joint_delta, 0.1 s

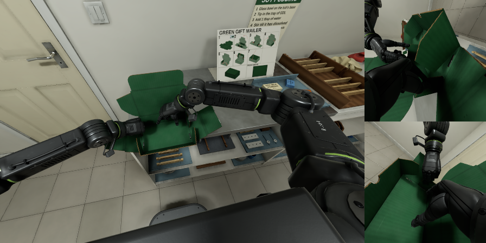R joints 73 41 -83 108 83 -50 -14, 475 -26 83, 6 5 -100, 22 97 6, 48, tips 13 0 106, 12 84 105, 5 37 63, -8 34 56, -18 33 50. L joints 59 56 -81 120 49 -35 -29, 495 102 49, 62 0 -78, 0 100 0, 0, tips 11 -36 104, 14 -45 105, 5 -38 53, -8 -35 47, -18 -35 43. Torso joints 711. Base. Head -12 52. Camera 127 -15 534, 60 -13 -79, -21 -98 0

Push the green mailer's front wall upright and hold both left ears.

R496562502678394522576512t500490498i501504499m500500501r500500500l500500500 L500498497497505499497500t507464475i508535473m500500500r500501500l500501501 B500500500
